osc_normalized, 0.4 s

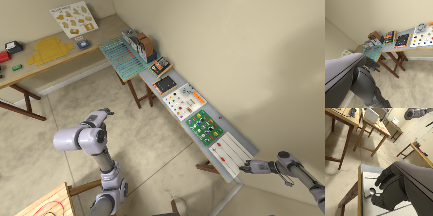R 108 -583 79, 1 0 -100, 6 100 0, 23, tips 15 28 124, 22 66 125, 5 66 125, -11 40 66, -27 38 60. L 427 265 373, 6 6 -100, -99 15 -5, 96, tips 15 12 123, 26 -105 124, 5 -106 125, -16 -106 122, -40 -102 103. Base. Head -6 64. Camera 221 -6 930, 43 -4 -90, -10 -100 0

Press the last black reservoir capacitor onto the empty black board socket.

[-0.022, -0.016, -0.053, 0.003, 0.005, 0.045, 0.52, 0.000, 0.000, 0.000, 0.000, 0.000, 0.000, 0.000, 0.000, 0.000, 0.000, 0.000, 0.000, 0.000, 0.000, 0.000, 0.000, 0.000, 0.000, 0.000, 0.000, 0.000, -1.00, 0.000, 0.000, 0.000, 0.000, 0.000, 0.000, 0.000, 0.000, 0.000, 0.000, 0.000, 0.000, 0.000, 0.000, 0.000, 0.000, 0.000, 0.000, 0.000, 0.000]
